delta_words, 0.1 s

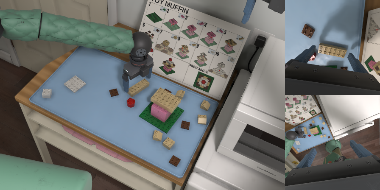R 315 498 578, 0 100 0, 79 0 -62, 110. L 31 1034 852, 0 100 0, 76 0 65, 106. Camera 1079, 4 79 61, 100 -5 0

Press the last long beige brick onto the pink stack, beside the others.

R right 0 L right 1 down 14 tipaway 0
